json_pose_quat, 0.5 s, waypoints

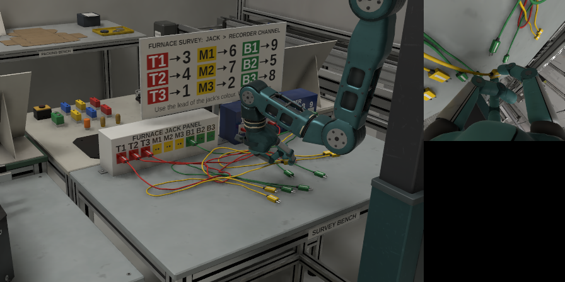R 326 4 63, -19 -67 -72, -19 -69 70, 25, tips 0 29 106, 14 8 150, -16 9 151. Base. Camera -744 1017 730, 76 -53 -39, -56 -82 3
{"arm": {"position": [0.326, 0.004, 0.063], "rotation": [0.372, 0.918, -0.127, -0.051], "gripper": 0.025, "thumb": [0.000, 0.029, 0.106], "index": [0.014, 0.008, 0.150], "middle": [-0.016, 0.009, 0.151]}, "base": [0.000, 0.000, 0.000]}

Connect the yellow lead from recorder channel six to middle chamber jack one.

{"arm": {"position": [0.354, 0.014, 0.083], "rotation": [0.368, 0.920, 0.119, 0.067], "gripper": 0.010, "index": [-0.001, -0.001, 0.141], "middle": [-0.001, 0.000, 0.142]}}
